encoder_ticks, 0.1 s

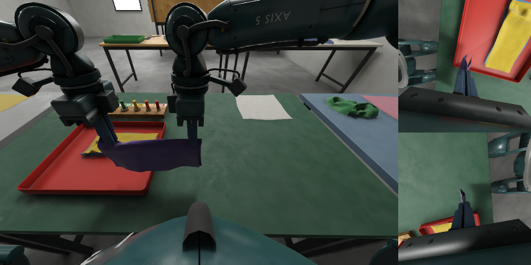R joints 122 13 -102 100 -53 82 -8, 347 15 192, -11 1 -99, -99 1 11, 2. L joints 110 56 -89 119 -66 102 156, 349 215 192, -10 -1 -100, 100 0 -10, 2. Torso joints 319. Base. Head 0 43. Camera 112 0 432, 73 0 -68, 0 -100 0
3438,2193,891,3191,1443,2981,1952,2,3305,2688,1037,3405,1301,3207,3823,2,319,0,0,2048,2049,2537

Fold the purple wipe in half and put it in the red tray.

3438,2192,889,3191,1443,2984,1951,0,3304,2688,1036,3405,1298,3209,3822,1,319,-3,34,2048,2049,2537
